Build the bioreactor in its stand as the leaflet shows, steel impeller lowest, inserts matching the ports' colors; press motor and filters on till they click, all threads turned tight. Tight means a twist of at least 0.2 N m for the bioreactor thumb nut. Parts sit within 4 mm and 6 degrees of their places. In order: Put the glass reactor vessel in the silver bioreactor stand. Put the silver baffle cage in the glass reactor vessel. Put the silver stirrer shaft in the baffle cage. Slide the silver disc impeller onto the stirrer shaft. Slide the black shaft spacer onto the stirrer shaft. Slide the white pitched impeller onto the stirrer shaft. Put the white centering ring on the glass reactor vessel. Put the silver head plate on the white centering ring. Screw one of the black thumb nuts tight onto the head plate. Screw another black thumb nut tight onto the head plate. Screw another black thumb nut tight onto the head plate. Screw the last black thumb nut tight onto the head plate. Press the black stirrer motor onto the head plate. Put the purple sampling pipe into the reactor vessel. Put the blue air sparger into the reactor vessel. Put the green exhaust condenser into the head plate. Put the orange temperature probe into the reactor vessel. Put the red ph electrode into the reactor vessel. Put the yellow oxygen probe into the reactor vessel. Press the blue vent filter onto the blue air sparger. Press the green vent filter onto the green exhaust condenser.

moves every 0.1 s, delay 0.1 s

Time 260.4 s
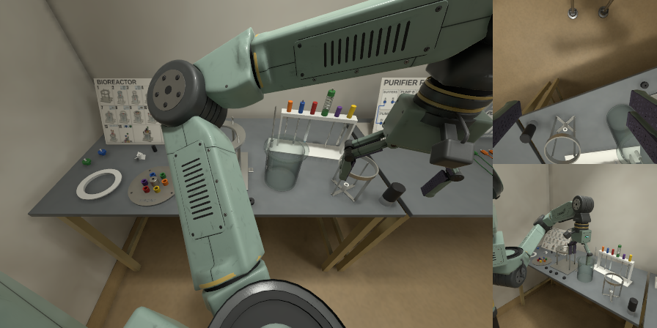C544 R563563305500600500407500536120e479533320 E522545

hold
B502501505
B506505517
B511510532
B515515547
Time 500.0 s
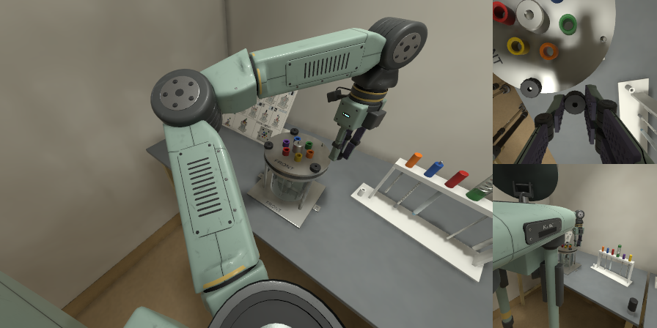C544 R563579346499600499583501556025e479536322 E522545

R496501538501469500500e509505506
R497503531501475500500
R497504521501482500500
R498505512501489500500
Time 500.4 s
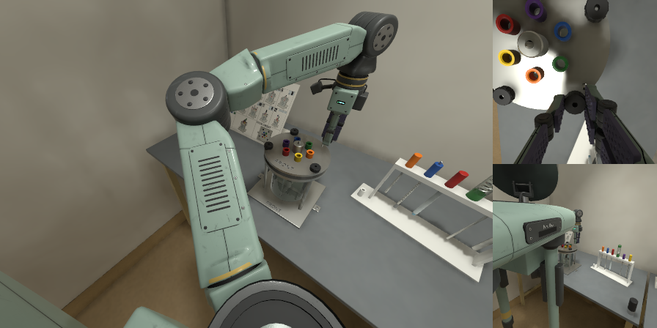C544 R561579363500600499550501587025e483538324 E522545

R500503505501495500500
hold
R500500500
hold
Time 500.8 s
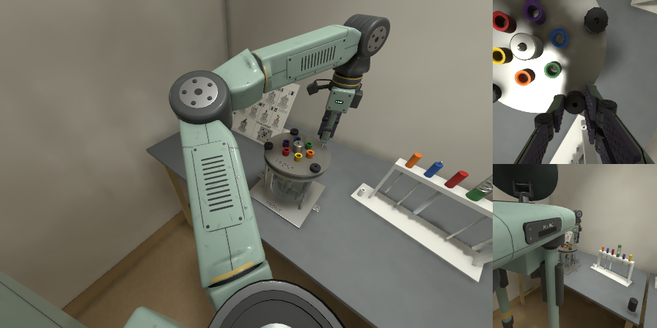C544 R561580366500600500540500592025e483538324 E522545

R500501500
R500502499
R500503499
R501504499
R501505499
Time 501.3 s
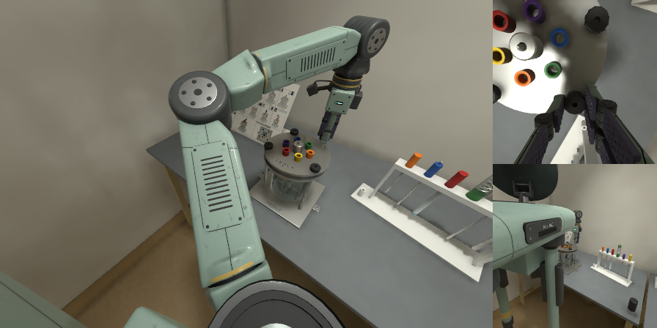C544 R561581366500600500540500591025e483538324 E522545

R501505499
R500505500
R500505500
R500505500
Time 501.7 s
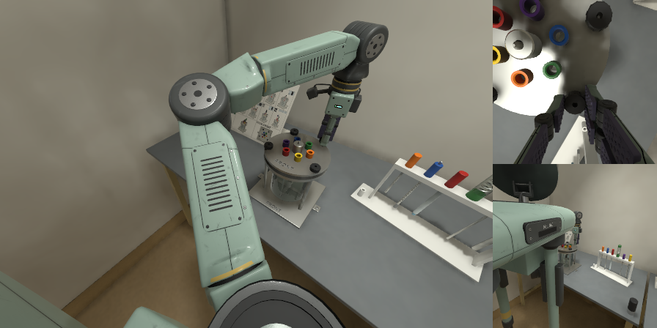C544 R561583365500600500540500591025e483539325 E522545

R500506500
R500504500
R500502501
hold
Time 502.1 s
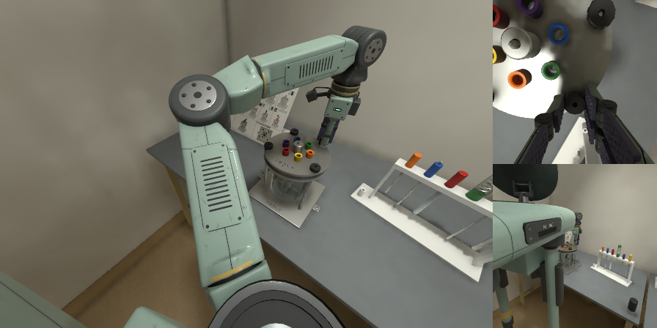C544 R561585365500600500541500591025e483540325 E522545

hold
R500502501500521500500
R500502501500543500500
R500502501500551499500
R500502501500552499500
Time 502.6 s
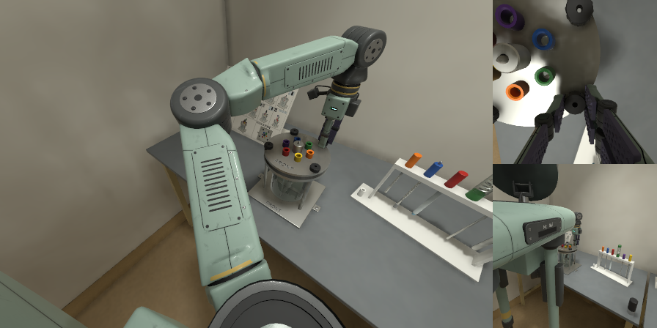C544 R561585365499600500559500580025e483542326 E522545

R500502501500552500500
R500502501500552500500
R500502501500552500500
R500502501500553500500e500503501
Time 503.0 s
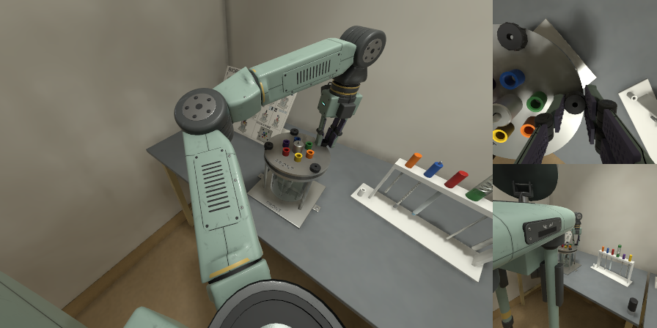C544 R561585365500600500600500507025e483547328 E522545

R501502501500553500500
R501502501500553500500
R501502501500552500500e499499499
R501502501500553500500
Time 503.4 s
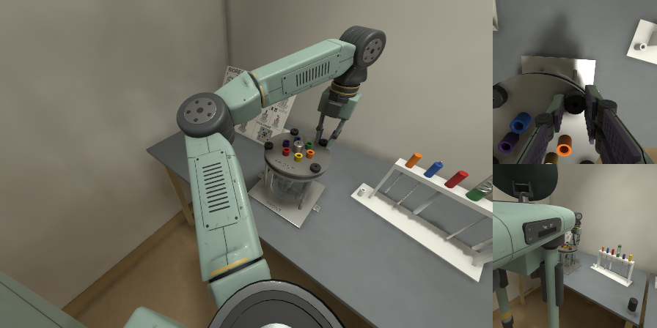C544 R561585365500600500575500434025e483550329 E522545

R501502501500552500500
R501502501500553500500e500500500
R501502500500553500500e499495498
R501502500500552500500
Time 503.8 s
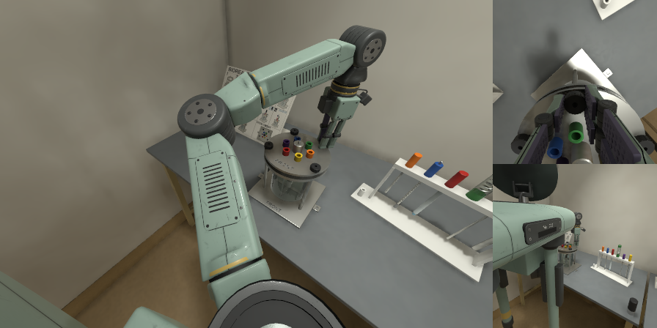C544 R561584365500600500506500400025e483549329 E522545

R501502500500553500500e500500500
R501502500500553500500e499497499
R501502500499552500500
R501502500499552500500e500501500
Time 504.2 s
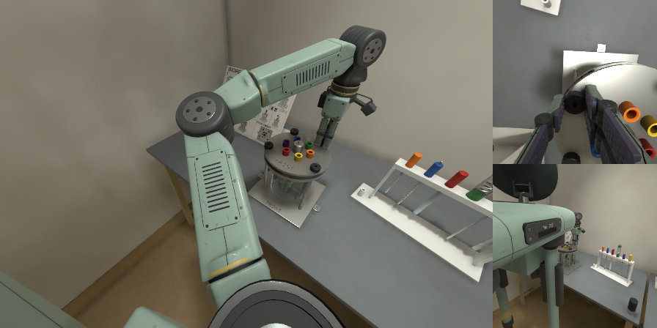C544 R561585365500600501434500425025e483549329 E522545

R501502500500552500500e499496498
R500502500500552500500
R500502500500553500500e500506502
R500502500500553500500e499498499
